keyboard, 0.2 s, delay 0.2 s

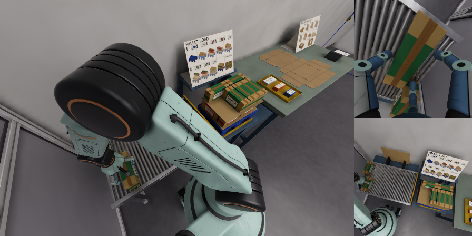R -278 653 145, 0 100 0, -86 0 -51, 97, tips 0 -57 146, 49 29 147, -49 28 146. Base. Head -31 55. Camera 748, 0 82 57, 100 0 0

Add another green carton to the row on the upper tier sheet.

> f5 x24 thumb 0 -2 0 index -2 -1 0
